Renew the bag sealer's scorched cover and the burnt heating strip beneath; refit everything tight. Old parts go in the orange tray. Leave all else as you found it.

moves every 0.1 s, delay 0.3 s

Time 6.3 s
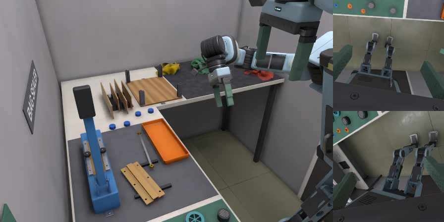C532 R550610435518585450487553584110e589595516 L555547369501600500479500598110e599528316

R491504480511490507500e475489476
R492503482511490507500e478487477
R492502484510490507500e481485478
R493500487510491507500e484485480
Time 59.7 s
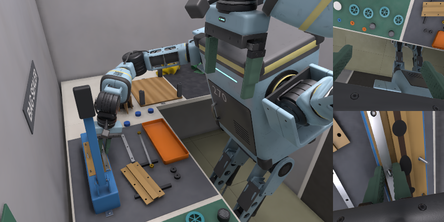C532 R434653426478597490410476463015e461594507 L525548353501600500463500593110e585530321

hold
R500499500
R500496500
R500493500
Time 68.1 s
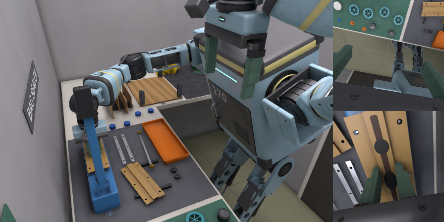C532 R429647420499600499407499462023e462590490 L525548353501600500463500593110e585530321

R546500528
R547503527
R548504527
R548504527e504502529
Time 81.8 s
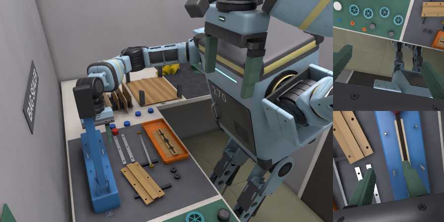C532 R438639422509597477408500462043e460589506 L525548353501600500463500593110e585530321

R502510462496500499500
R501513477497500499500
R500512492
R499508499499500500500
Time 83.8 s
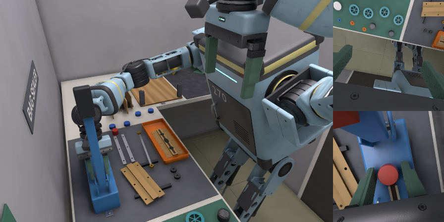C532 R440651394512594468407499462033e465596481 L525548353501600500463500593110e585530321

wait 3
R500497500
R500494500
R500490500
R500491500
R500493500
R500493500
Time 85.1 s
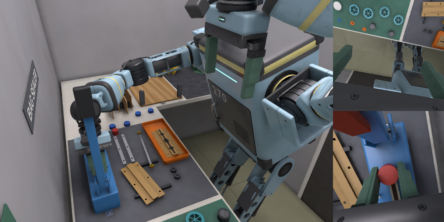C532 R440646394512594468407499462028e465594482 L525548353501600500463500593110e585530321

R500499500
R500493500
R501487501
R511483505
R523482511
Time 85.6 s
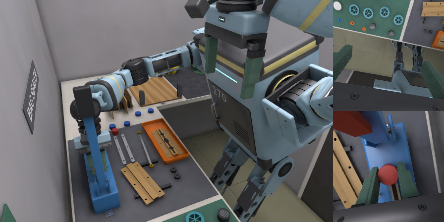C532 R440645394512594468407499462028e465594482 L525548353501600500463500593110e585530321

R534488517e493495530
R542496520500500499500e495498532
R548501517e497502527
R550503512
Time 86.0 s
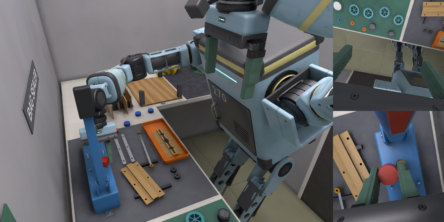C532 R447638397511594467407498462028e463591487 L525548353501600500463500593110e585530321

R550507502
R550509492
R550512486
R547512483
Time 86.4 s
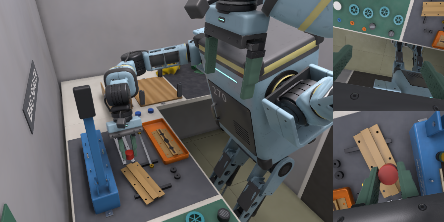C532 R468639404512594468407499463028e461592499 L525548353501600500463500593110e585530321

R546513481e506506473
R545516481e507507471
R542523483
R535532487
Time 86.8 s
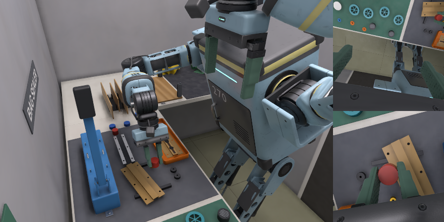C532 R489644399513594468407500462028e463595492 L525548353501600500463500593110e585530321

R521536492
R508539497
R502535500
R500528500
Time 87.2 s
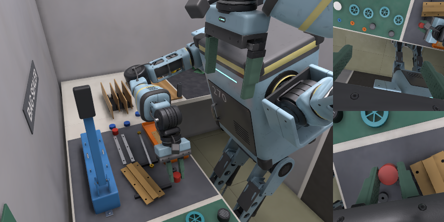C532 R506656392513594468407500462028e467601480 L525548353501600500463500593110e585530321

R500520500
R500514501
R500506500
hold
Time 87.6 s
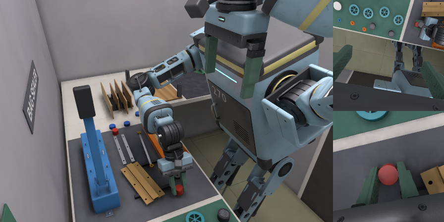C532 R507670392513594468407500462028e470610479 L525548353501600500463500593110e585530321

hold
hold
R500503500
R500504500
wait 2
R500502500500500500510
R500501500500500500509
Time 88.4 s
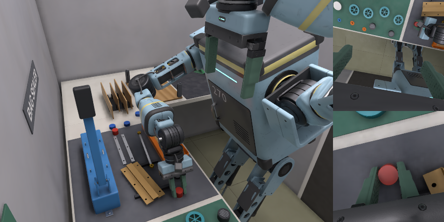C532 R507672392513594468407500462028e471612480 L525548353501600500463500593110e585530321

hold
hold
hold
hold
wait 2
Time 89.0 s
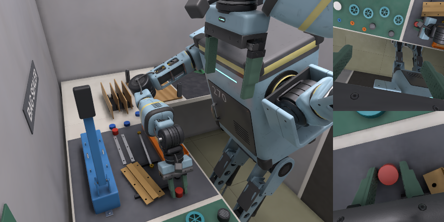C532 R507673392513594468407500462037e471612480 L525548353501600500463500593110e585530321

R500494500
R500486500e496489498
R499476500501502500500
R498469500501505500497
R494462500501509500500
R487459500501513500500
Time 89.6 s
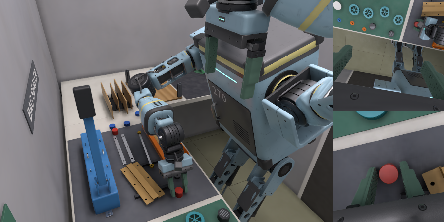C532 R507671392513594468407500462037e470610479 L525548353501600500463500593110e585530321

R472466501501515500500
R458477503502516500500
R450485503501515500500e493486513
R448489503500514501500
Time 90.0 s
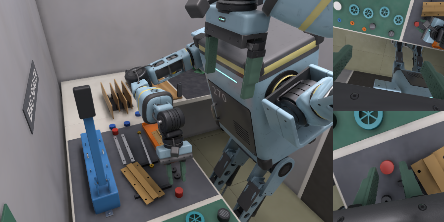C532 R504654392508594468403500475034e467602479 L525548353501600500463500593110e585530321

R448492503500514501500
R449493503500513500500
R449493503500513500500
R448492504500514501500
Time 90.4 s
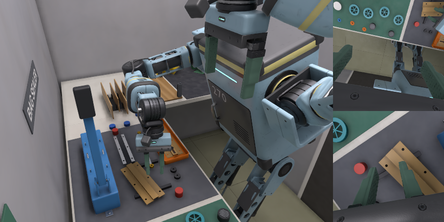C532 R487646392502595468400500495034e464596484 L525548353501600500463500593110e585530321

R449492504499514501500e498491503
R451493503499513501500e499491500
R455499502499513501500e500496498
R464505502499512501500
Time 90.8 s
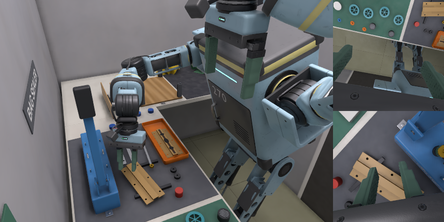C532 R464642393495595468401500516034e463594488 L525548353501600500463500593110e585530321

R479510501499509501500
R492511500499505500500
R499508501499502500500
hold
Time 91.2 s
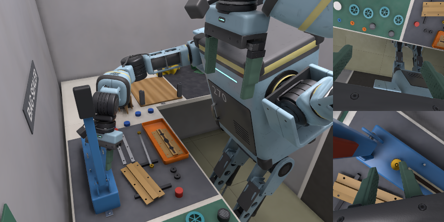C532 R441641394487594469407499538034e463592487 L525548353501600500463500593110e585530321

R500500500
hold
hold
R501506500
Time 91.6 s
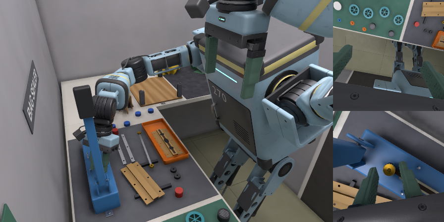C532 R439644394485594468409500542034e463594487 L525548353501600500463500593110e585530321

R501512500500500501500
R500514500
R500512500
R500508500
hold
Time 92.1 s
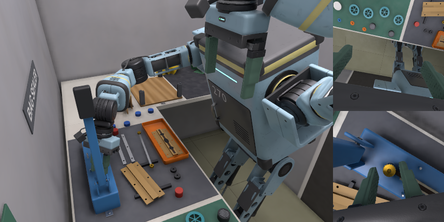C532 R439646394485594468409500542034e464595487 L525548353501600500463500593110e585530321

hold
R500500500500500500466
hold
hold
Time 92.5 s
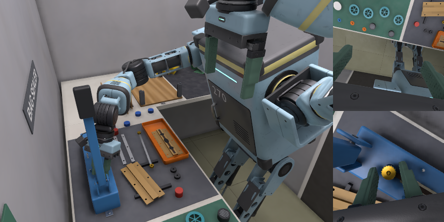C532 R439650394484593468409499542034e464597487 L525548353501600500463500593110e585530321

hold
hold
hold
R501500500500492500500
